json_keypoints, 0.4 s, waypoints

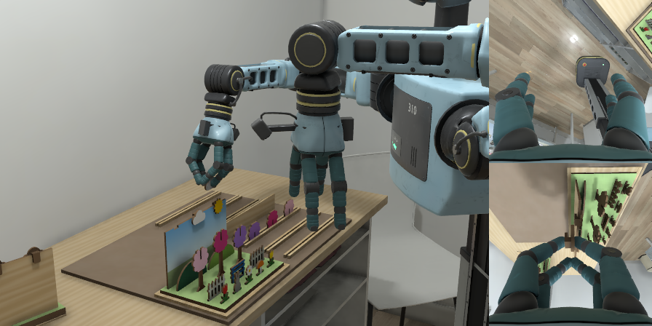R 489 -201 206, 23 30 -93, -79 61 0, 6, tips 19 -12 130, 19 10 130, -19 6 130, -19 -3 130. L 363 305 335, 0 0 -100, 0 -100 0, 112, tips 19 66 131, 19 -66 131, -19 -66 131, -19 66 131. Base. Camera 569 1188 676, -11 -95 -30, -99 12 -1
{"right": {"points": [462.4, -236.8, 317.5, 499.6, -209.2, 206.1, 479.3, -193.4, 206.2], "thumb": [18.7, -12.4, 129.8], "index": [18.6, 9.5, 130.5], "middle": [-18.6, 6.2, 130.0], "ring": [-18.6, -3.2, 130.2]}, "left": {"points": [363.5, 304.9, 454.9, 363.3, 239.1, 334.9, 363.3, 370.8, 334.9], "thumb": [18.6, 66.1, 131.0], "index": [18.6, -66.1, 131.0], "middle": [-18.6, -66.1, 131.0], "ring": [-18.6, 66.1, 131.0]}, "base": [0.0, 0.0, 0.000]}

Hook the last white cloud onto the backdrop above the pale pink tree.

{"right": {"points": [524.1, -135.5, 312.8, 559.8, -105.8, 201.7, 544.1, -93.5, 201.7], "thumb": [18.7, 13.1, 115.5], "index": [18.6, -27.4, 103.7], "middle": [-18.6, -29.7, 102.6], "ring": [-18.6, 32.4, 100.9]}, "left": {"points": [363.4, 305.5, 454.8, 363.3, 239.5, 334.9, 363.3, 371.2, 334.8]}, "base": [0.0, 0.1, 0.000]}
